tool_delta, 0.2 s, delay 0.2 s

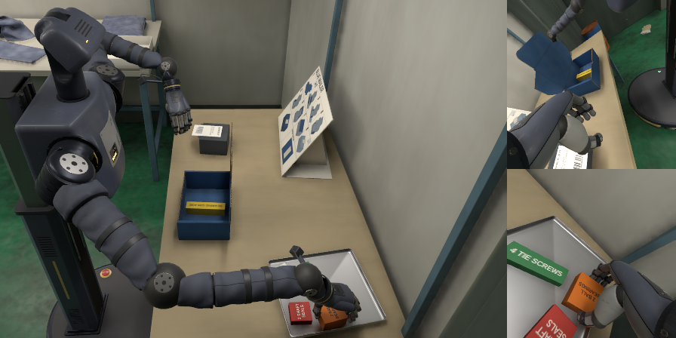R 250 963 608, 1 100 0, 96 -1 29, 63, tips 15 7 124, 21 85 125, 4 85 125, -13 85 122, -27 76 110. L -254 864 1298, 0 100 0, -41 0 91, 34, tips 15 -23 124, 21 -72 125, 4 -71 125, -12 -72 122, -28 -74 109. Base. Camera 1780, 3 63 78, 100 -4 0

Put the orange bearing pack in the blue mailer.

R501500492500500500482t502536494i499481499m500492499r500497500l500505500 L500500500500500500501t500500500i500501500m500500500r500500500l500501500 B500500500
